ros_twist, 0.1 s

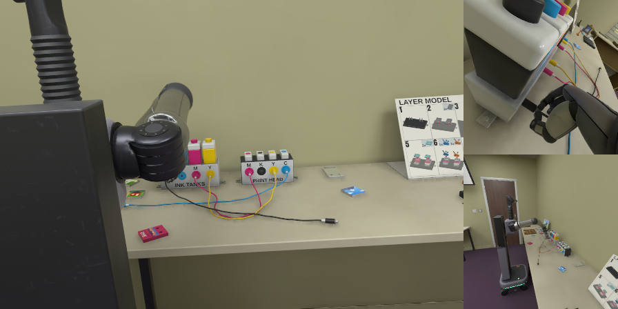R 590 -57 42, 29 14 -95, -9 -98 -17, 0, tips 14 31 90, 16 46 91, 5 37 56, -8 35 50. Base. Camera -614 -314 490, 96 1 -29, 0 -100 -6

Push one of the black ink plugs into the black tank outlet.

twist: {linear: {x: -0.034, y: 0.003, z: 0.041}, angular: {x: 0.00, y: 0.00, z: 0.00}}
gripper: {position: 0.010}
thumb: {thumb_x: 0.002, thumb_y: -0.016, thumb_z: -0.002}
index: {index_x: -0.001, index_y: 0.012, index_z: 0.004}
middle: {middle_x: 0.003, middle_y: 0.000, middle_z: 0.033}
ring: {ring_x: 0.000, ring_y: -0.015, ring_z: 0.010}
cmd_vel: {linear: {x: 0.000, y: 0.000}, angular: {z: 0.00}}
